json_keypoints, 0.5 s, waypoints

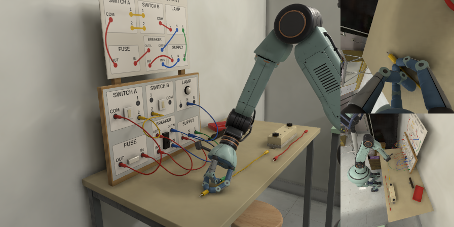R 344 168 10, 4 70 -71, -3 -71 -71, 12, tips 0 28 100, 8 1 142, -7 0 142. Base. Camera -84 804 425, 65 -73 -21, -75 -66 -6
{"arm": {"points": [338.4, 83.2, 95.3, 344.1, 179.2, 21.7, 343.1, 156.2, -1.2], "thumb": [0.0, 27.8, 100.0], "index": [8.3, 0.9, 142.3], "middle": [-6.5, 0.2, 141.7]}, "base": [0.0, 0.0, 0.000]}

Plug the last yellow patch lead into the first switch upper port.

{"arm": {"points": [325.0, 87.9, 133.6, 344.4, 179.7, 57.2, 344.1, 157.3, 36.4], "thumb": [0.0, 27.4, 100.0], "index": [-5.5, 1.0, 135.4], "middle": [7.3, -1.1, 134.3]}, "base": [-0.2, 0.0, 0.000]}
